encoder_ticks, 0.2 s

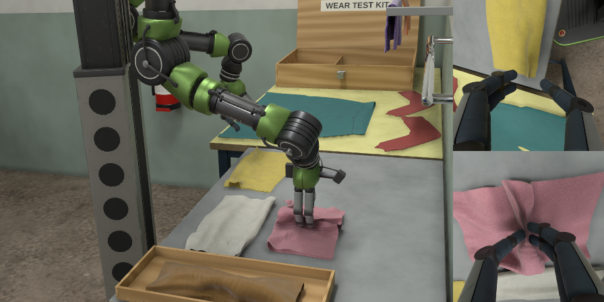R joints 27 -14 86 40 -80 73, 339 -276 828, 0 -1 -100, -34 -94 1, 1, tips 0 -12 145, 12 6 147, -12 6 147. L joints 10 -36 115 -10 -96 -29, 225 242 903, 32 -11 -94, -88 32 -34, 36, tips 0 27 146, 12 -26 146, -12 -26 147. Torso joints 824. Base. Camera 168 -1402 1405, 0 94 -34, 100 -2 -5
2356,1892,3024,2503,1135,2878,1,0,-12,145,12,6,147,-12,6,147,2164,1637,3354,1935,956,1713,36,0,27,146,12,-26,146,-12,-26,147,824,0,0,2048

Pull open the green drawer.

2360,1874,3106,2502,1080,2917,0,0,10,133,12,-12,138,-12,-12,138,2165,1637,3353,1935,956,1713,37,0,28,146,12,-27,147,-12,-27,147,824,0,0,2048
